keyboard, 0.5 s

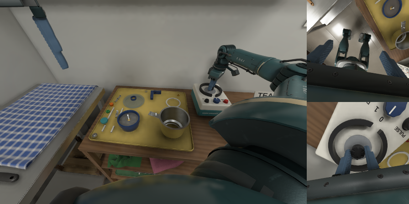R 356 391 572, 0 100 1, -70 0 -72, 31. L -212 78 161, 0 100 0, 82 0 57, 110. Base. Head -35 42. Camera 1303, 0 67 74, 100 0 0

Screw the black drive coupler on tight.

R> d1 s1 e64 x10
